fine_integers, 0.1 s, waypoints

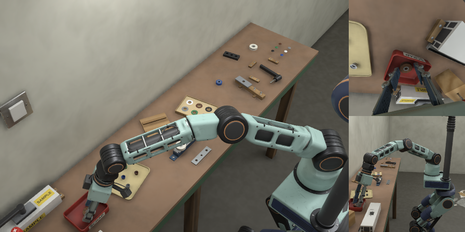R 504 627 30, 24 31 -92, -69 72 6, 48. Base. Camera -153 900 1186, 47 -49 -73, -72 -69 0
50404,62691,3038,-10279,25844,2844,4773,0,0,0

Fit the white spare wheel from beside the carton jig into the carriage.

50414,62691,7068,-10176,25889,2820,4877,-5,6,-3
